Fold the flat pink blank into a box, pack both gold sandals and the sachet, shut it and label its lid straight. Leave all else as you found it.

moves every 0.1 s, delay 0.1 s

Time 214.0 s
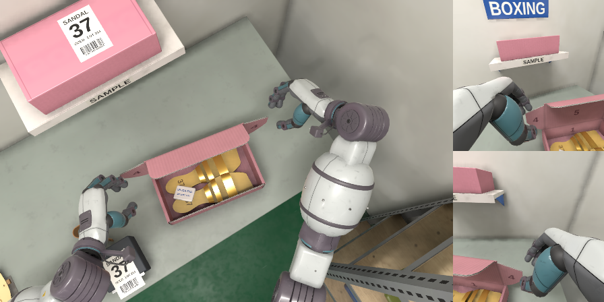C576 R535750337453588489476499597036t521530653i530586655m506586654e543755222 L438743283534588534550513415036t521470653i530414655m506413655e357741165

R498502505499502502500 L465524538492497491500e499494505
L478516524495498495500
hold
L500501500
L501500499
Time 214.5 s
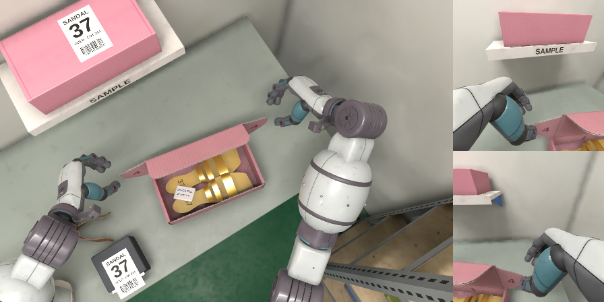C576 R534751339451586489478500598036t521530653i530586655m506586654e542754223 L427751296543586526553499415036t521470653i530414655m506413655e356739166

R500501500
hold
R499502501 L500502501
R499501501 L500502500
L500502500
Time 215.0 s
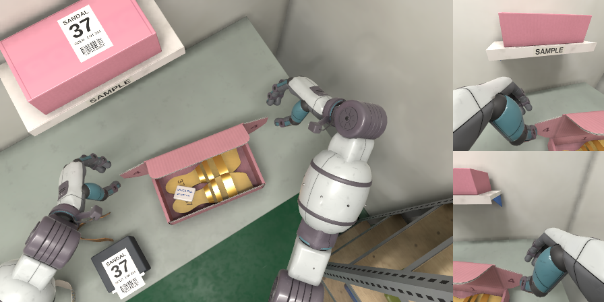C576 R534751339451586489478500598036t521530653i530586655m506586654e542754222 L427751296542587527554500416036t521470653i530414655m506413655e356739166

hold
hold
hold
R495510499 L505510502
R490520497 L510519505
R487527496 L513525506
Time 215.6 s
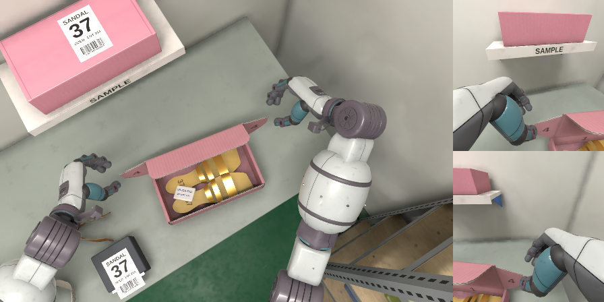C576 R534751339451587489478500598036t521530653i530586655m506586654e541755222 L427752296542587527554500416036t521470653i530414655m506413655e357739166

R487525497 L513523507
R488524497 L512522507
R488523497 L511521506500499499500e511506502
R493515498501501500500 L508514503
R497506499
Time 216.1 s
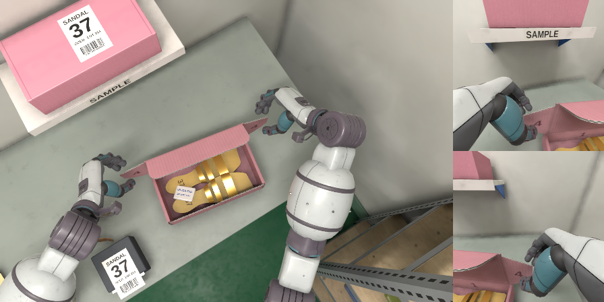C576 R527765337451586489478500598036t521530653i530586655m506586654e537761216 L434765299543587526554499416036t521470653i530414655m506413655e364744167

hold
hold
hold
hold
R501500500
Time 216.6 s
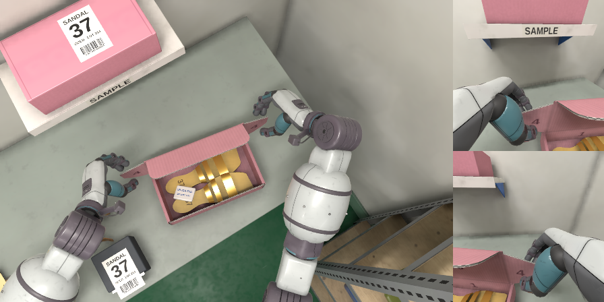C576 R526767337451587490479499598036t521530653i530586655m506586654e536762215 L435766300543586527554499416036t521470653i530414655m506413655e364744167

R501499499 L499499500
hold
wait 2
Rt500501500i500498500m500498500 Lt500499500i500502500m500502500
Rt500504500i500495500m500495500 Lt500496500i500505500m500505500
Ri500495500m500495500 Lm500505500
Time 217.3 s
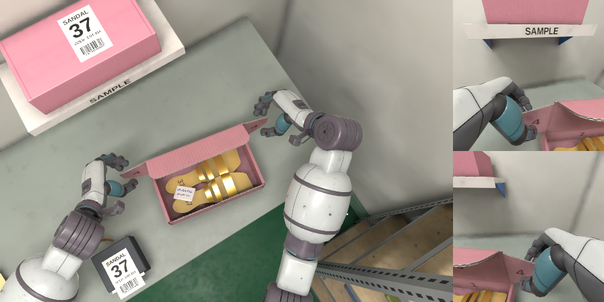C576 R527767337451587490479499598036t521530653i530586655m506586654e536762215 L434766300543586527554499416036t521470653i530414655m506413655e364744167

Rt500504500i500495500m500495500 Lt500496500i500505500m500505500
Rt500503500i500495500m500495500 Lt500496500i500505500m500505500
Rt500503500i500495500m500495500 Li500505500m500505500
Rt500503500i500494500m500495500 Lt500496500i500505500m500506500
Rt500504500i500494500m500495500 Lt500496500i500505500m500506500
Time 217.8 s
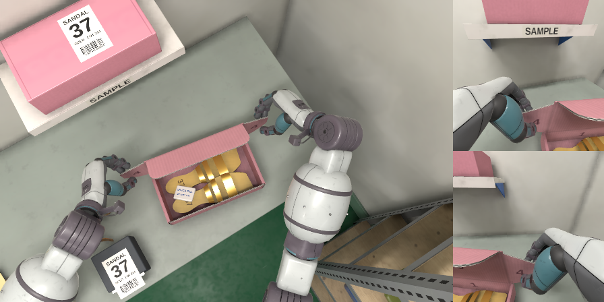C576 R527767337451587490479499598022t522535653i530577655m506577655e536762215 L434766300543586527554499416021t522464653i530423655m506422655e364744167

Rt500504500i500494500m500495500 Lt500496500i500505500m500506500
Rt499504500i500494500m500495500 Lt500496500i500505500m500506500
Rt499504500i500494500m500495500 Lt499496500i500506500m500506500
Rt500504501i500494500m500495500 Lt499496500i500506500m500506500
Rt500504500m500494499 Lt500496500i500505499
